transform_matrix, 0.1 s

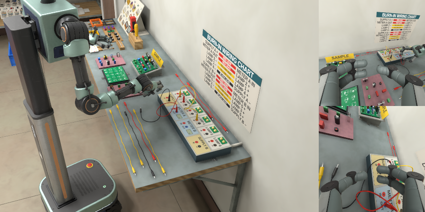R 498 -211 147, 58 45 -68, 82 -29 50, 18, tips 0 -18 129, 12 17 131, -12 17 131. L 423 148 323, 77 -54 -33, -57 -82 0, 18, tips 0 18 130, 12 -17 130, -12 -17 130. Base. Camera -381 -1540 1197, 46 67 -59, 82 -57 0
right matrix: -0.024 0.817 0.577 0.498 0.847 -0.290 0.446 -0.211 0.531 0.499 -0.684 0.147; gripper: 0.018; thumb: 0.000 -0.018 0.129; index: 0.012 0.017 0.131; middle: -0.012 0.017 0.131
left matrix: 0.269 -0.575 0.773 0.423 -0.188 -0.818 -0.543 0.148 0.945 0.001 -0.328 0.323; gripper: 0.018; thumb: 0.000 0.018 0.130; index: 0.012 -0.017 0.130; middle: -0.012 -0.017 0.130
base: 0.000 0.000 0.000

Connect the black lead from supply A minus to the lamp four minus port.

right matrix: -0.331 0.780 0.532 0.487 0.883 0.058 0.465 -0.204 0.332 0.623 -0.708 0.138
left gripper: 0.019; thumb: 0.000 0.019 0.129; index: 0.012 -0.017 0.131; middle: -0.012 -0.017 0.131
